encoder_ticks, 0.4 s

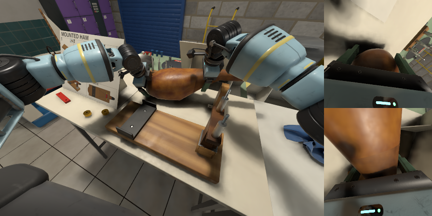R joints 127 7 -79 54 -108 85 -51, 718 -58 102, 38 3 -93, 92 12 38, 91. L joints 129 39 -97 84 79 -62 142, 694 213 44, 48 -13 -87, 88 8 47, 103. Torso joints 322. Base. Head 14 45. Camera 220 20 376, 69 17 -70, 25 -97 0
3492,2127,1146,2658,818,3012,1465,91,3518,2486,947,3004,2947,1337,3668,103,322,0,0,2048,2210,2556

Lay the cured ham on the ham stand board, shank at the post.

3496,2108,1148,2643,821,3020,1476,82,3519,2465,949,3003,2936,1328,3689,96,323,0,0,2048,2210,2556
